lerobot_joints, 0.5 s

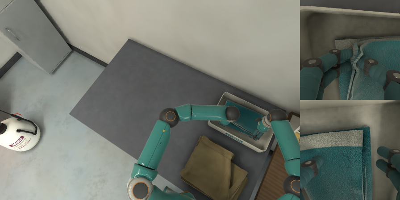R joints 121 37 -104 49 114 -76 -146, 667 -133 52, 2 -1 -100, -100 1 -2, 86, tips 0 -52 146, 12 51 147, -12 50 147. L joints 116 38 -87 73 -93 75 61, 633 44 49, 22 0 -98, 98 0 22, 5, tips 0 19 145, 12 -3 144, -12 -4 144. Torso joints 395. Base. Camera 177 138 1170, 28 29 -92, 53 -84 -10
{"right_j1.pos": 120.9, "right_j2.pos": 37.3, "right_j3.pos": -103.6, "right_j4.pos": 49.0, "right_j5.pos": 114.5, "right_j6.pos": -76.3, "right_j7.pos": -146.3, "right_grip.pos": 68, "right_thumb_x.pos": 0.0, "right_thumb_y.pos": -52.2, "right_thumb_z.pos": 145.7, "right_index_x.pos": 11.5, "right_index_y.pos": 50.6, "right_index_z.pos": 146.6, "right_middle_x.pos": -11.5, "right_middle_y.pos": 50.5, "right_middle_z.pos": 146.5, "left_j1.pos": 115.5, "left_j2.pos": 38.3, "left_j3.pos": -86.6, "left_j4.pos": 72.7, "left_j5.pos": -92.8, "left_j6.pos": 74.6, "left_j7.pos": 60.9, "left_grip.pos": 4, "left_thumb_x.pos": 0.0, "left_thumb_y.pos": 18.5, "left_thumb_z.pos": 145.5, "left_index_x.pos": 11.5, "left_index_y.pos": -2.8, "left_index_z.pos": 143.6, "left_middle_x.pos": -11.5, "left_middle_y.pos": -3.5, "left_middle_z.pos": 143.5, "t1.pos": 394.8, "forward.pos": 0.0, "left.pos": 0.0, "turn_left.pos": 0.0}

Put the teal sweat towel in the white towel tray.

{"right_j1.pos": 120.9, "right_j2.pos": 37.3, "right_j3.pos": -103.6, "right_j4.pos": 49.0, "right_j5.pos": 114.5, "right_j6.pos": -76.3, "right_j7.pos": -146.3, "right_grip.pos": 68, "right_thumb_x.pos": 0.0, "right_thumb_y.pos": -52.1, "right_thumb_z.pos": 145.8, "right_index_x.pos": 11.5, "right_index_y.pos": 51.0, "right_index_z.pos": 146.6, "right_middle_x.pos": -11.5, "right_middle_y.pos": 50.9, "right_middle_z.pos": 146.5, "left_j1.pos": 115.4, "left_j2.pos": 39.2, "left_j3.pos": -86.6, "left_j4.pos": 74.8, "left_j5.pos": -93.1, "left_j6.pos": 74.6, "left_j7.pos": 62.1, "left_grip.pos": 2, "left_thumb_x.pos": 0.0, "left_thumb_y.pos": 17.7, "left_thumb_z.pos": 145.2, "left_index_x.pos": 11.5, "left_index_y.pos": -2.2, "left_index_z.pos": 143.3, "left_middle_x.pos": -11.5, "left_middle_y.pos": -3.6, "left_middle_z.pos": 142.6, "t1.pos": 394.8, "forward.pos": -0.2, "left.pos": 0.0, "turn_left.pos": 0.0}
